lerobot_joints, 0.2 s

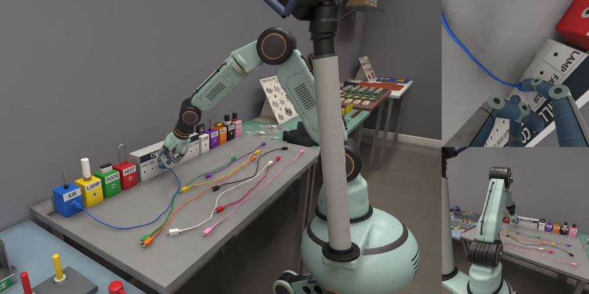R joints -15 17 107 -28 20 38, 550 115 873, 47 0 -88, 88 -1 47, 29, tips 0 28 101, 17 10 146, -17 10 147. Torso joints 149. Base. Camera -253 933 1354, 53 -77 -34, -82 -57 1
{"j1.pos": -14.6, "j2.pos": 16.7, "j3.pos": 106.6, "j4.pos": -27.8, "j5.pos": 20.0, "j6.pos": 38.0, "grip.pos": 20, "thumb_x.pos": 0.0, "thumb_y.pos": 28.1, "thumb_z.pos": 101.0, "index_x.pos": 16.6, "index_y.pos": 10.0, "index_z.pos": 146.1, "middle_x.pos": -16.9, "middle_y.pos": 9.8, "middle_z.pos": 146.8, "t1.pos": 149.0, "forward.pos": 0.0, "left.pos": 0.0, "turn_left.pos": 0.0}

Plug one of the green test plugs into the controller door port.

{"j1.pos": -14.5, "j2.pos": 13.6, "j3.pos": 107.6, "j4.pos": -29.5, "j5.pos": 23.8, "j6.pos": 44.1, "grip.pos": 20, "thumb_x.pos": 0.0, "thumb_y.pos": 28.1, "thumb_z.pos": 102.7, "index_x.pos": 16.5, "index_y.pos": 10.0, "index_z.pos": 146.1, "middle_x.pos": -16.9, "middle_y.pos": 9.6, "middle_z.pos": 146.8, "t1.pos": 149.1, "forward.pos": -0.1, "left.pos": 0.0, "turn_left.pos": 0.0}
